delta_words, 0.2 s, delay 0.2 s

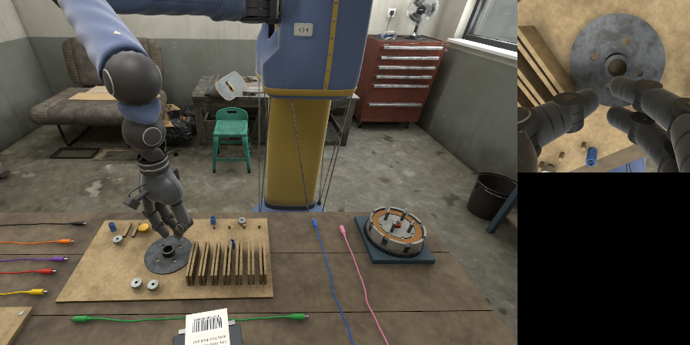R -203 489 460, 4 100 -1, -85 4 53, 7, tips 0 -16 177, 15 15 178, -15 14 178. Base. Camera 579, 1 57 82, 100 -1 0

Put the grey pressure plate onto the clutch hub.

R left 19 down 17 near 3 tipleft 3 close 1t500500500i500500500m500500500 B500500500
